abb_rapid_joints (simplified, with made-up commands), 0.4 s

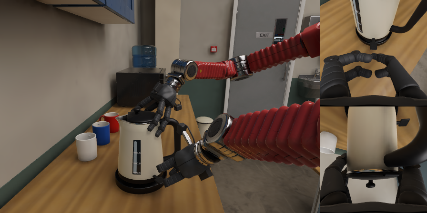R joints 57 40 -63 92 -119 50 96, 652 -137 202, 54 45 -71, -64 77 0, 110, tips 19 -66 149, 18 60 150, -18 61 150, -18 -67 148. L joints 77 31 -109 97 -142 28 -42, 557 -1 109, 46 -54 -71, -76 -65 0, 0, tips 0 0 147, 18 -11 109, -18 -11 108, -18 11 108. Torso joints 636. Camera 562 503 438, 6 -96 -27, -100 -6 1
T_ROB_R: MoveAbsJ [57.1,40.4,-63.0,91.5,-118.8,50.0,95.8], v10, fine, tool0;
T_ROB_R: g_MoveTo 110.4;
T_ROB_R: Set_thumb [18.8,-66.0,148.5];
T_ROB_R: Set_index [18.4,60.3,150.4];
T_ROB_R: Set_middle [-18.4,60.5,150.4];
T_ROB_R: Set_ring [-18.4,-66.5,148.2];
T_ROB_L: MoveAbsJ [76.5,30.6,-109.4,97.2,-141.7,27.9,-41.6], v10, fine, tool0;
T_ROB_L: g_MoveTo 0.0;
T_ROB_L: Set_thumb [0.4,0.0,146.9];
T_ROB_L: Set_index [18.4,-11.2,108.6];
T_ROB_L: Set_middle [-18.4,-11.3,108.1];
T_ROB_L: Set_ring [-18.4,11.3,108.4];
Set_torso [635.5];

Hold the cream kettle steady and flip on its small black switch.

T_ROB_R: MoveAbsJ [56.2,40.6,-63.2,91.7,-119.7,49.2,95.5], v20, fine, tool0;
T_ROB_R: g_MoveTo 95.7;
T_ROB_R: Set_thumb [18.4,-28.6,150.1];
T_ROB_R: Set_index [19.4,0.2,143.4];
T_ROB_R: Set_middle [-17.4,0.5,144.4];
T_ROB_R: Set_ring [-17.4,-3.6,145.2];
T_ROB_L: MoveAbsJ [75.4,22.3,-110.0,86.2,-137.9,24.9,-43.9], v150, fine, tool0;
T_ROB_L: Set_thumb [0.5,0.2,147.1];
T_ROB_L: Set_index [18.4,-11.1,108.4];
T_ROB_L: Set_middle [-18.4,-11.5,108.6];
T_ROB_L: Set_ring [-18.4,11.5,108.6];
